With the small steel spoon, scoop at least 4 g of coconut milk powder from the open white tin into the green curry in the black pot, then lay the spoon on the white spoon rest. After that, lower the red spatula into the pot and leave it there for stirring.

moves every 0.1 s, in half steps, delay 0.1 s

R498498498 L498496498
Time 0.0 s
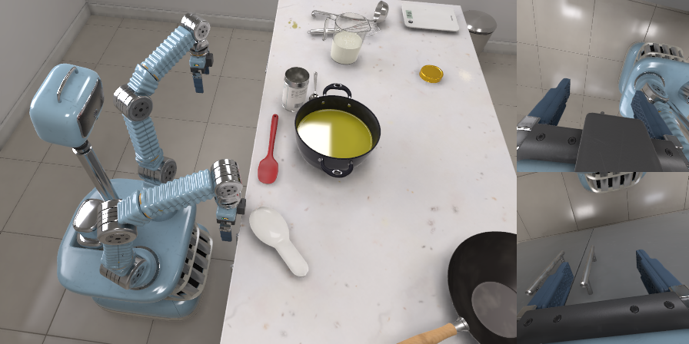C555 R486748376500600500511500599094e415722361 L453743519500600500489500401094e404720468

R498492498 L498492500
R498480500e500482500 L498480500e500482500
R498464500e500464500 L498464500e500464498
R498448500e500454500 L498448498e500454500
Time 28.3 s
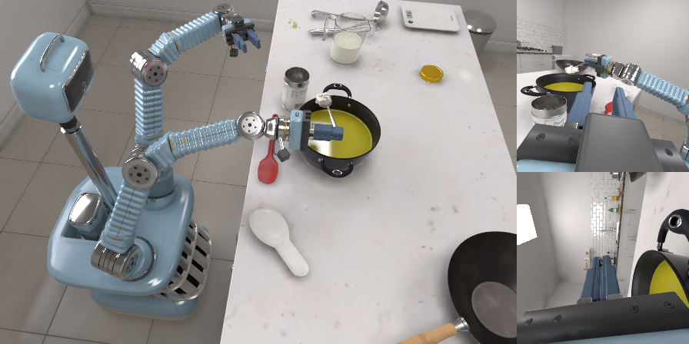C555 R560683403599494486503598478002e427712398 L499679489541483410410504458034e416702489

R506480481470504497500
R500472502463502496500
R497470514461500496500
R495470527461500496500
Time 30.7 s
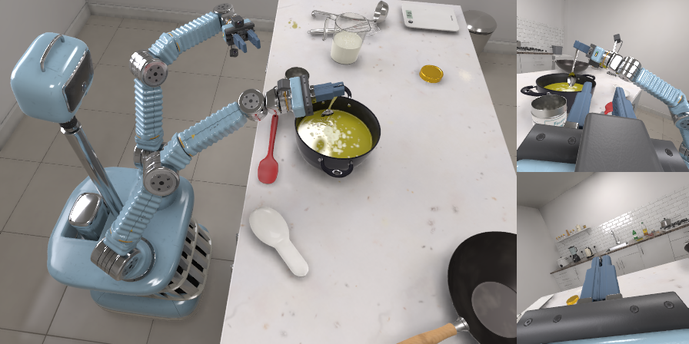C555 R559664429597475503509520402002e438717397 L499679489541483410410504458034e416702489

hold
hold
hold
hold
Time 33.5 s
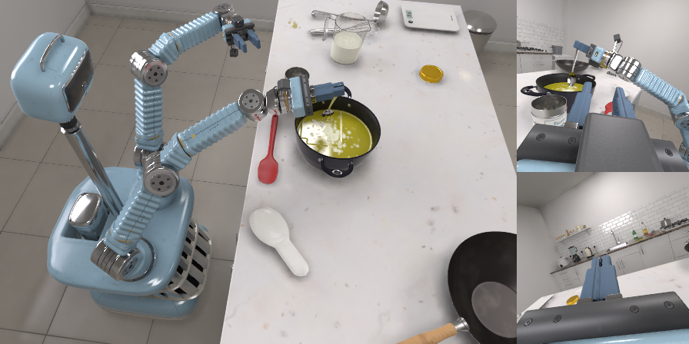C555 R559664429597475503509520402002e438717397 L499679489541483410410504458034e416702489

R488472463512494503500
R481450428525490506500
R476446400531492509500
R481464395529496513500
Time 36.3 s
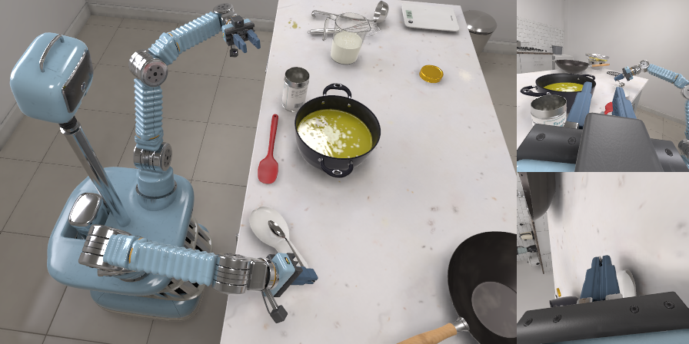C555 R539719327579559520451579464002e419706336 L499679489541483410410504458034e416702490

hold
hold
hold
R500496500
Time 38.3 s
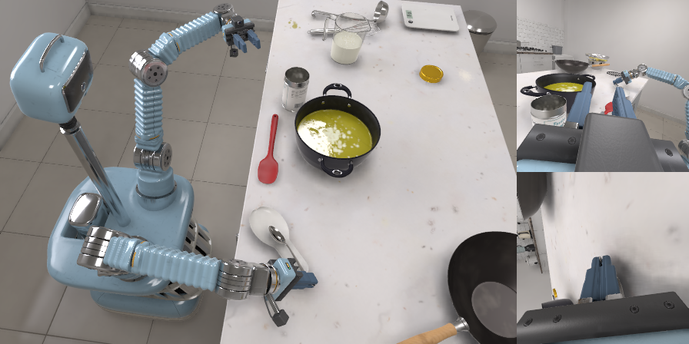C555 R540726327579558521451579463002e418706335 L499679489541483410410504458034e416702490

hold
hold
hold
hold
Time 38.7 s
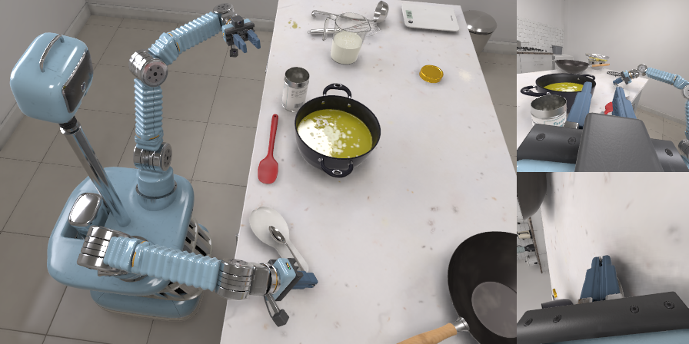C555 R540726327579558521451579463002e418706335 L499679489541483410410504458034e416702490

hold
hold
hold
hold
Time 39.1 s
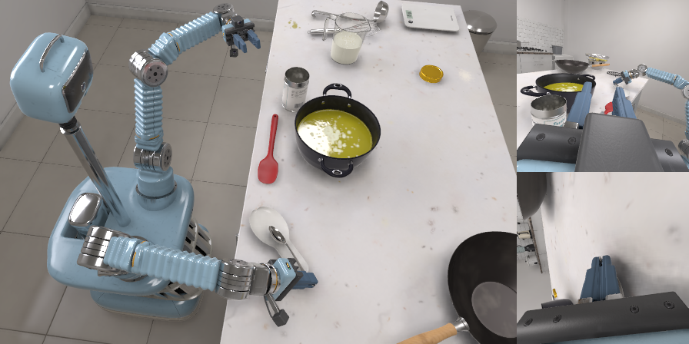C555 R540726327579558520451579463002e418706335 L499679489541483410410504458034e416702490

hold
hold
hold
hold
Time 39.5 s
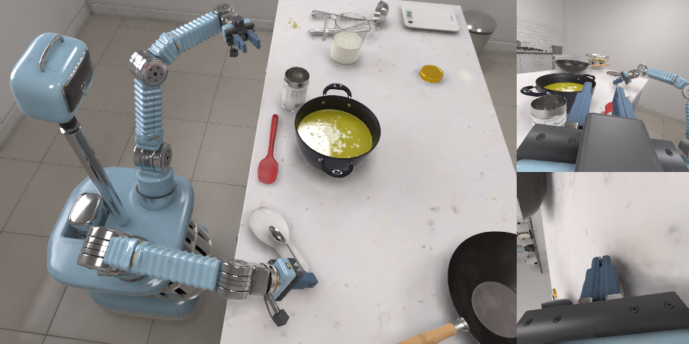C555 R540726327579558520451579463002e418706335 L499679489541483410410504458034e416702490

hold
hold
hold
R498492500500500500521
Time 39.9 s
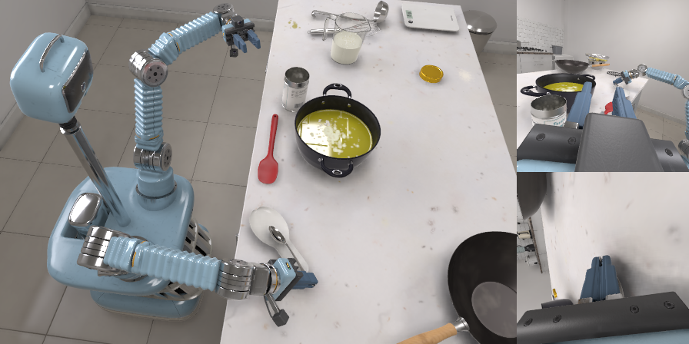C555 R540726327579558520451579463002e418706335 L499679489541483410410504458034e416702490

R498490500500500502500
R500492500495500515500
R500498502489500527500
R502502502485500534500
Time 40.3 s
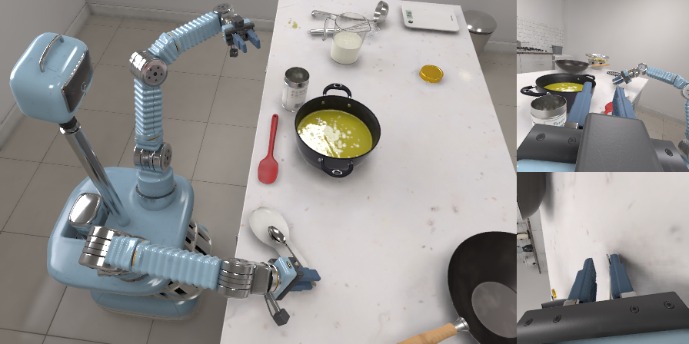C555 R540725327575564519446575461023e423707337 L499679489541483410410504458034e416702490

R500502500485500534500
R502502500485500536500
R500502500487502533500
R500504502492500521500
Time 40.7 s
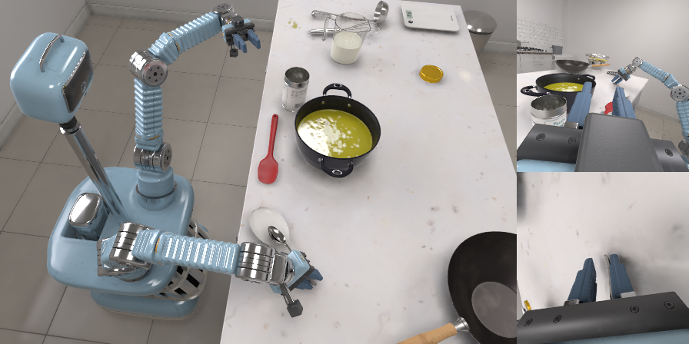C555 R541726327557582512430555454023e441714342 L499679489541483411410504457034e416702489

hold
hold
hold
R498498498
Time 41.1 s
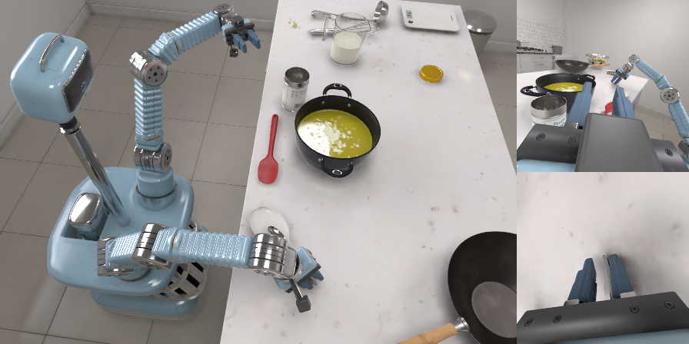C555 R541727327552585510427549453023e444716342 L499679489541483410410504458034e416702489

hold
hold
R498496500
hold
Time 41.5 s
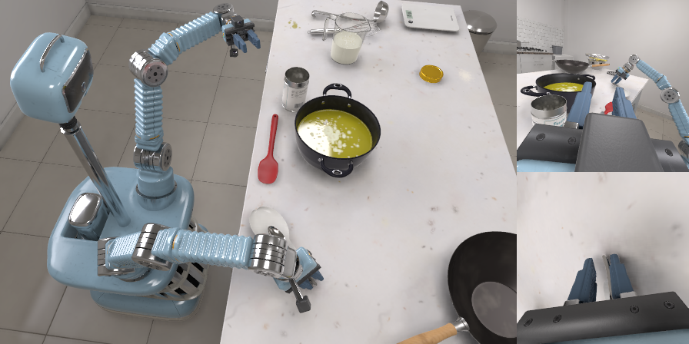C555 R541727327552585510427550453023e444716342 L499679489541483410410504458034e416702489

hold
hold
hold
R494496497 L502506484514506503508
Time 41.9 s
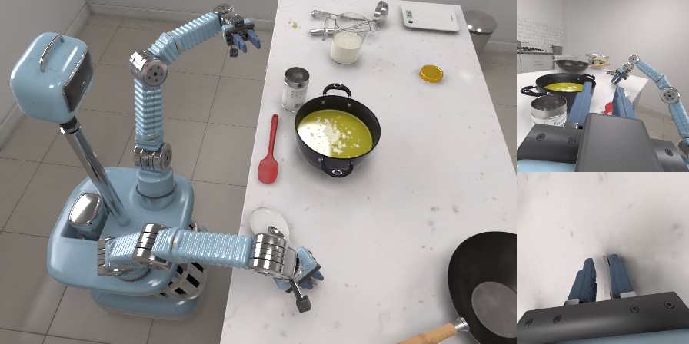C555 R541727327552585510427550453023e444716342 L499679489541483410410504458034e416702490

R489492493 L507516469527510505500
R483478490498502496500 L510522459533512507500
R477462486497502492500 L510524457535512507500
R460444482499504486500 L510524455535510507500
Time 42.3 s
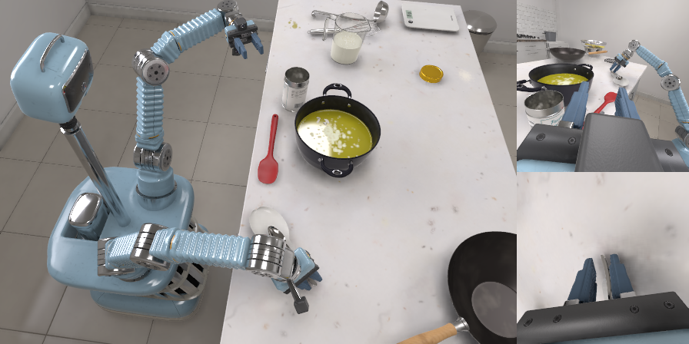C555 R539724326553584508428550453023e441714342 L502683483535501406407508465042e418704494

R443432478498504484500 L509524453535510507500
R424434488497502488500 L509524449535510507500
R414448503497502494500 L513526448535510507500
R407458515 L515528448535510507500
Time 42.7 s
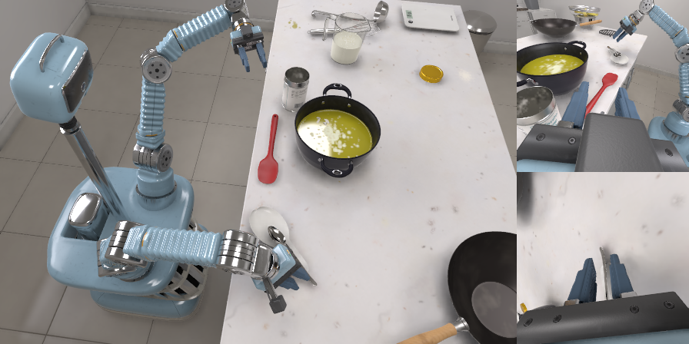C555 R529713323560580506431556454023e429708340 L504688474528523407404510474042e420706498

R409466519500500498500 L515530448535510507500
R443478514 L519534448535508507500
R477490506 L521538448535508507500
L525542447535508507500
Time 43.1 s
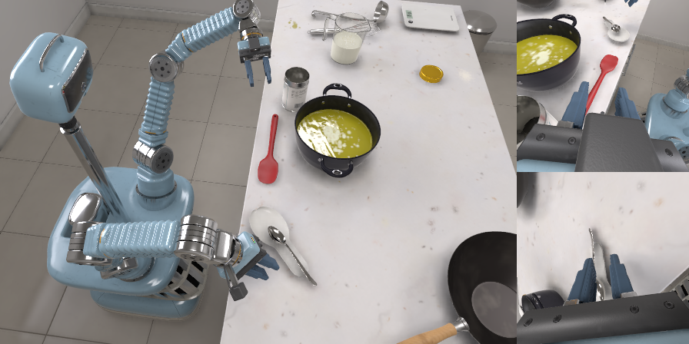C555 R512706326562578506432557454023e410703338 L508696462519549415402511485042e432711502

L523544447535510507500
L523546447537510506500
L525550447535510507500
L523558451533510509500
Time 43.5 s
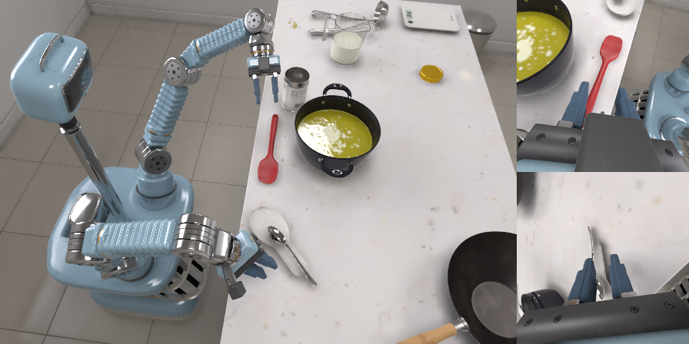C555 R512706326562579506432557454023e411703338 L513705451510569429401509494042e446714496

L516562460529510511500
R498498500 L508540477519508508500
L501514492
L498498500502500500500
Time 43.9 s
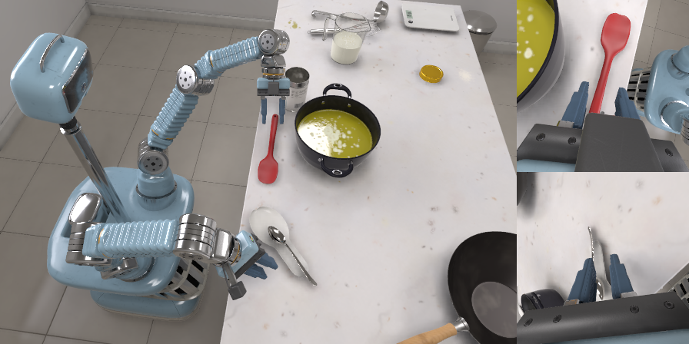C555 R513707326561579506432557454023e410703338 L517716444501581441400503502042e453716491

hold
hold
hold
hold
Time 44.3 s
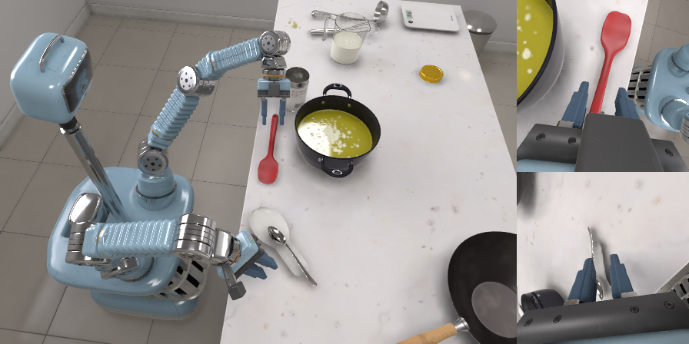C555 R512707326561579506432557454023e410703338 L517716444501581441400503501042e453716491

hold
hold
hold
hold
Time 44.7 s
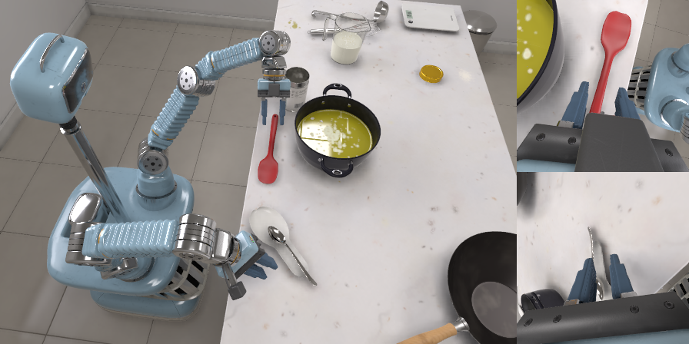C555 R512707326561579506432557454023e411703338 L517716444502581441400503501042e453716491

L498516502
L498536504500502502500
L498544504
L500542502
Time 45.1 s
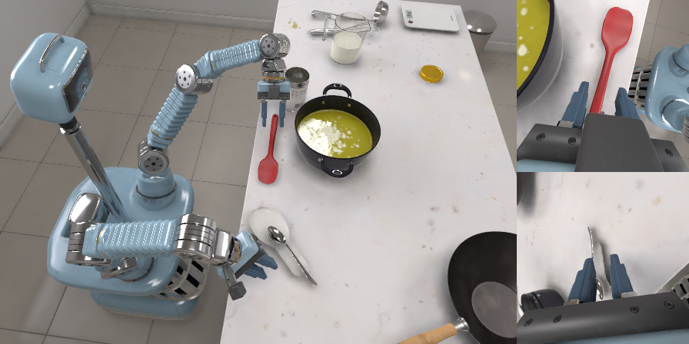C555 R512707326561579506432557454023e411703338 L517721445500581441400502502042e450715494

L498534500
L498528500e490502517
L498516500
hold
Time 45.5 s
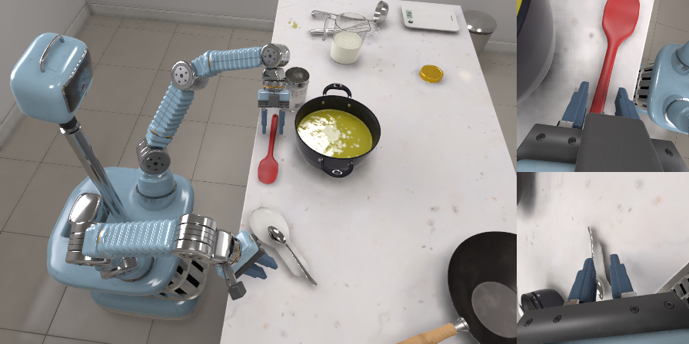C555 R512707326561579506432557454023e411703338 L517728445500581441400502502042e447715497

hold
hold
hold
L498500500502500500460
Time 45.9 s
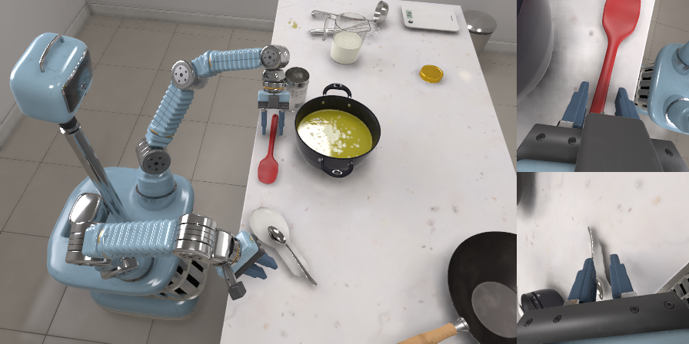C555 R512707326561579506432557454023e411703338 L517728445500581441400502502042e447715497

L498500500502500500460
L500500502500500498461
hold
hold
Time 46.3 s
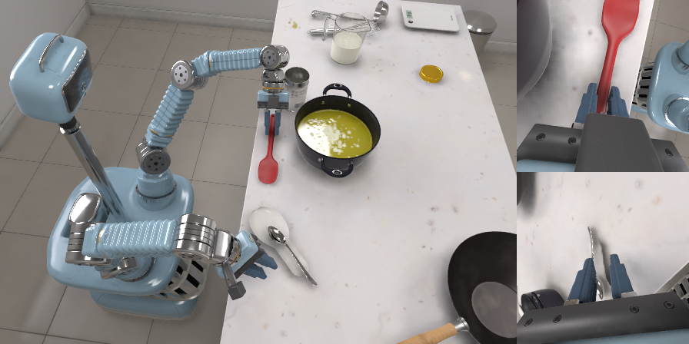C555 R512707326561579506432557454023e411703338 L516728445500581441400502502019e447715498

hold
hold
hold
hold
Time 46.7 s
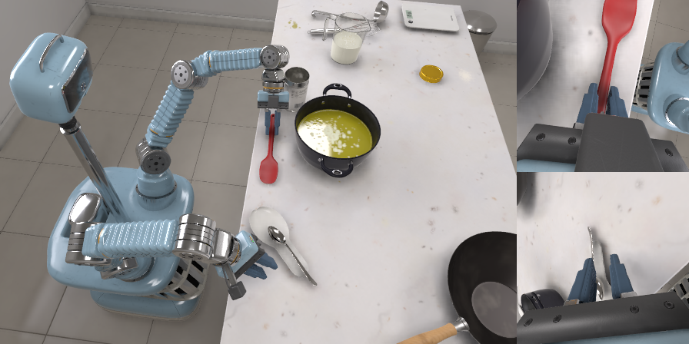C555 R512707326561579506432557454023e411703338 L516728445500581441400502503018e447715498

hold
L500496500
L498474500
L496446498502498496500
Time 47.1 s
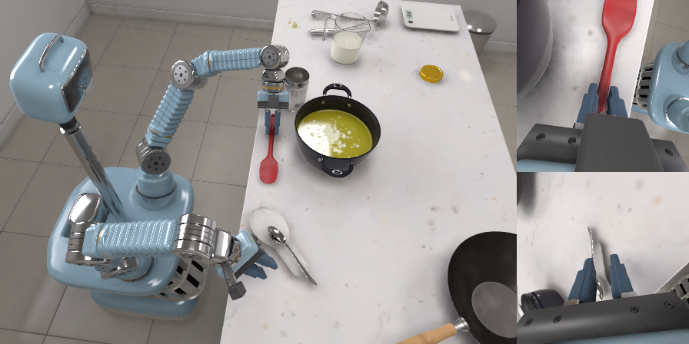C555 R513707326561579506432557454023e411703338 L517728445500581441400502502018e447715497

L498420496505494485500
L503412494506488475500
L508412497505486469500
L512420503507484467500
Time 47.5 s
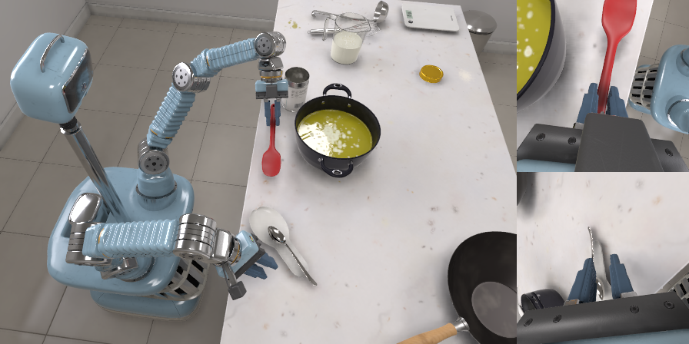C555 R512707326561579506432557454023e411703338 L517712444513582445401514497018e448713490

L515428511507482467500
L518430514507482465500
L520434522507482467500
L523438526509480467500
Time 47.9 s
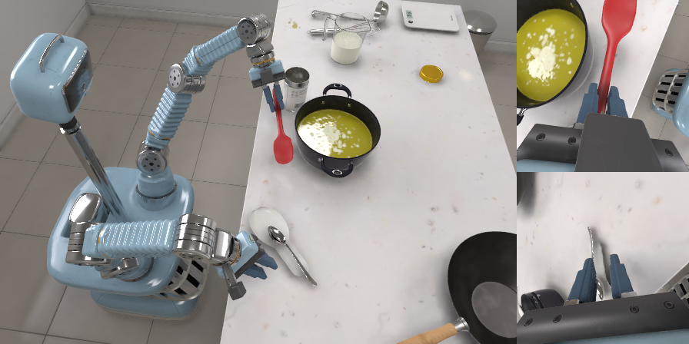C555 R512707326561579506432557454023e411703338 L521698447539579452408537487018e444709486

L527444529513480469500
L529450531515480470500
L533458531517480472500
L535468529521480474500
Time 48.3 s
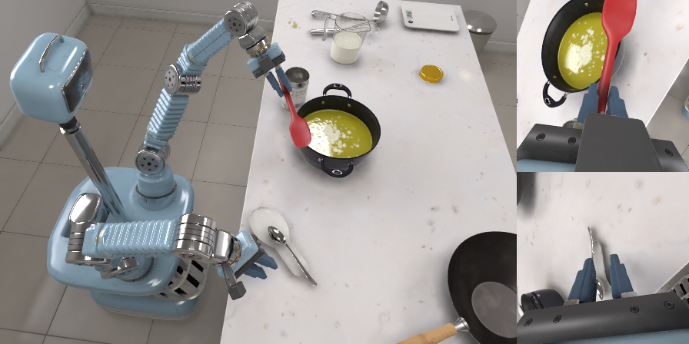C555 R512707326561579506432557454023e411703338 L527688453560572466420557479018e443708483

L537476528526482477500
L537486524530484483500
L534494521533486487500
L532502517535486488500
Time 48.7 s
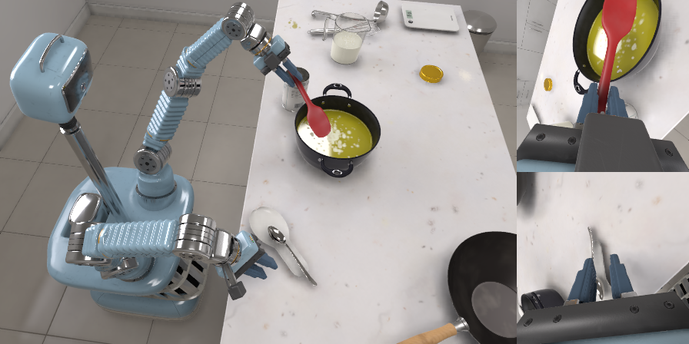C555 R513707326561579506432557454023e411703338 L535684458573567488432571482018e444708478

L530506515535486490500
L525508512534488495500
L515504507522494498500
hold
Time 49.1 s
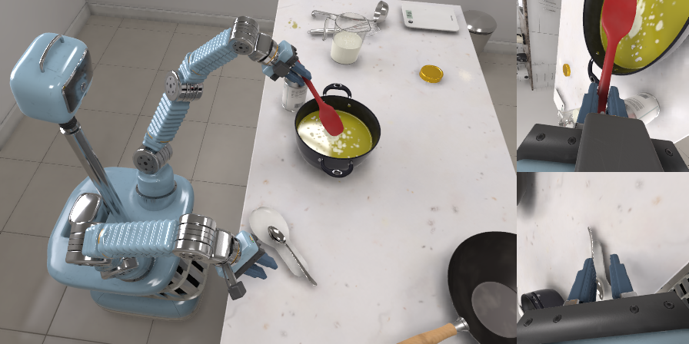C555 R512707326561579506432557454023e411703338 L540685461577564508437577493018e446708475

hold
hold
hold
hold
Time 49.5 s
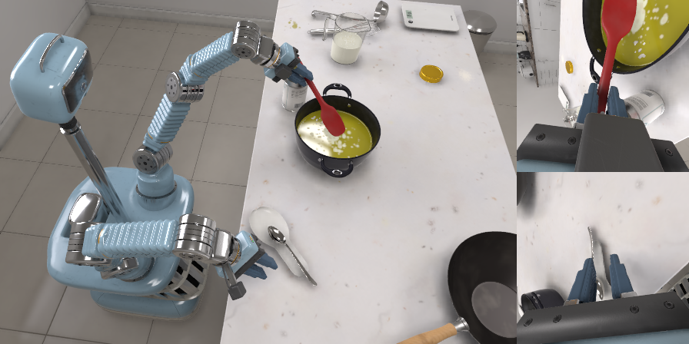C555 R512707326561579506432557454023e411703338 L541686461577563511437578496018e446708475

hold
L498498502
hold
L498498502
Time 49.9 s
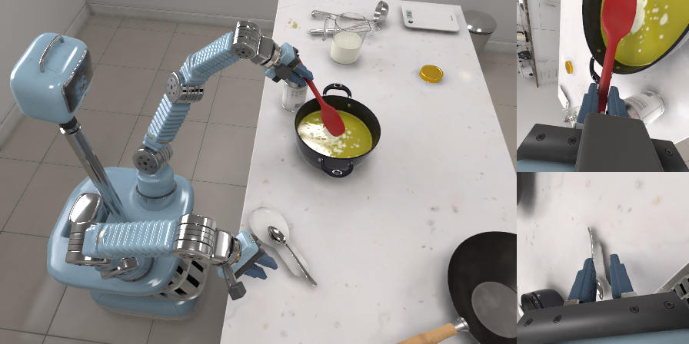C555 R512707326561579506432557454023e411703338 L541686461577563511437577496018e446708475

hold
hold
hold
hold
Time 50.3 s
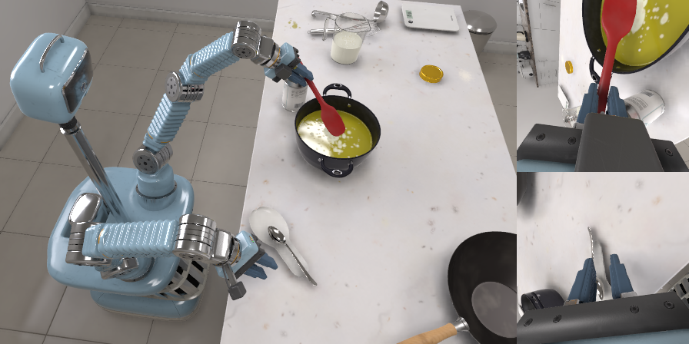C555 R512707326561579506432557454023e411703338 L541686461577563511437577496018e446708475

hold
hold
hold
hold
